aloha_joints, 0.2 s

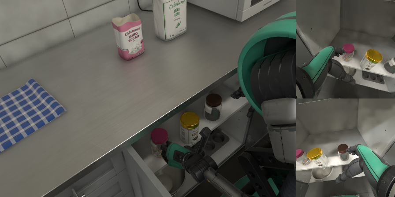R joints -33 27 -17 116 -11 -18 80, 315 -120 166, 26 62 -74, 93 -38 0, 96, tips 15 -12 123, 21 106 124, 4 106 125, -13 107 122, -28 104 102. L joints -36 17 -2 112 21 -16 44, 326 194 149, 32 -58 -75, -87 -49 0, 96, tips 15 12 123, 21 -106 124, 4 -106 125, -13 -107 122, -28 -104 102. Torso joints 262. Camera -90 577 944, 61 -39 -68, -61 -78 -10
[-0.633, 0.290, -0.037, 1.962, 0.370, -0.277, 0.771, 1.00, 0.015, 0.012, 0.123, 0.021, -0.106, 0.124, 0.004, -0.106, 0.125, -0.013, -0.107, 0.122, -0.028, -0.104, 0.102, -0.578, 0.471, -0.295, 2.031, -0.192, -0.320, 1.404, 1.00, 0.015, -0.012, 0.123, 0.021, 0.106, 0.124, 0.004, 0.106, 0.125, -0.013, 0.107, 0.122, -0.028, 0.104, 0.102, 0.262]

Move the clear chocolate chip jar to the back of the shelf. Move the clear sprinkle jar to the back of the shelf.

[-0.576, 0.320, -0.066, 1.797, 0.479, -0.067, 0.823, 1.00, 0.015, 0.012, 0.123, 0.021, -0.106, 0.124, 0.004, -0.106, 0.125, -0.013, -0.107, 0.122, -0.028, -0.104, 0.102, -0.616, 0.337, -0.210, 1.914, -0.215, -0.115, 1.448, 1.00, 0.015, -0.012, 0.123, 0.021, 0.106, 0.124, 0.004, 0.106, 0.125, -0.013, 0.107, 0.122, -0.028, 0.104, 0.102, 0.262]
